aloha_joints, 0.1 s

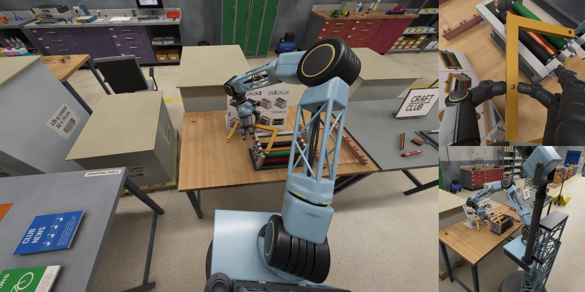R joints 14 47 41 93 -49 92 -103, 677 15 132, -31 -56 -77, -85 53 -5, 15, tips 0 -20 156, 30 94 176, 0 18 160, -30 105 172. Torso joints 484. Base. Head 3 52. Camera 16 207 769, 62 3 -79, 5 -100 0
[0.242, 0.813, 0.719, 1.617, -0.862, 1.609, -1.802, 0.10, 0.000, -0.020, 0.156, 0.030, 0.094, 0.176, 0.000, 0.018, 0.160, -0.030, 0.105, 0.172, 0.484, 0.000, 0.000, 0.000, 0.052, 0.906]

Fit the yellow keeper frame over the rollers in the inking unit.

[0.252, 0.808, 0.727, 1.618, -0.860, 1.612, -1.832, 0.00, 0.000, -0.006, 0.149, 0.030, 0.094, 0.176, 0.000, -0.011, 0.140, -0.030, 0.107, 0.171, 0.485, 0.000, 0.000, 0.000, 0.052, 0.907]
